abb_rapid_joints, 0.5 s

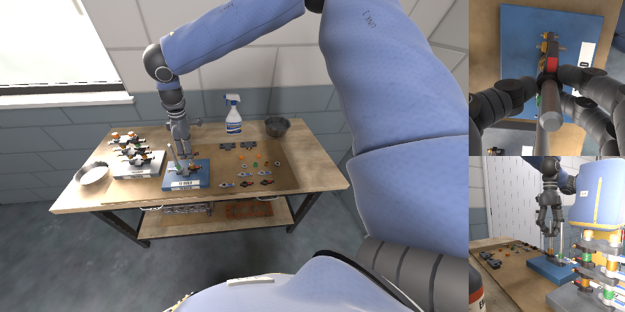R joints 118 15 -115 111 -64 20 11, 666 45 177, -1 1 -100, -99 12 1, 16, tips 0 -20 176, 15 19 178, -15 17 178. Torso joints 699. Base. Head -15 45. Camera 135 -24 656, 67 -18 -72, -26 -97 0
MoveAbsJ [118.3,15.1,-114.8,111.0,-64.4,19.7,11.1], vmax, fine, tool0;
g_MoveTo 15.8;
Set_thumb [0.0,-20.2,175.8];
Set_index [15.2,19.2,177.8];
Set_middle [-15.2,16.9,177.7];
Set_torso [699.0];
Set_base [0.0,0.0,0.0];
Set_head [-15.1,45.4];

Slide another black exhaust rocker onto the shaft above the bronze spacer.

MoveAbsJ [114.8,14.4,-116.8,111.1,-62.4,15.2,11.5], vmax, fine, tool0;
g_MoveTo 1.2;
Set_thumb [0.0,-10.9,172.4];
Set_index [15.2,11.0,174.5];
Set_middle [-15.2,9.7,175.3];
